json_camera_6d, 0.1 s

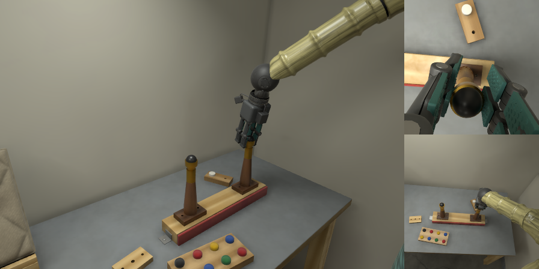R 156 16 939, -15 82 56, 87 -16 47, 34. Camera 581, 3 -93 -36
{"arm": {"position": [0.156, 0.016, 0.939], "rotation": [-0.477, -0.553, 0.683, 0.865, -0.161, 0.475], "gripper": 0.034}}

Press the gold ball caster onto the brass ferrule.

{"arm": {"position": [0.155, 0.030, 0.947], "rotation": [-0.477, -0.559, 0.678, 0.865, -0.160, 0.477], "gripper": 0.000}}
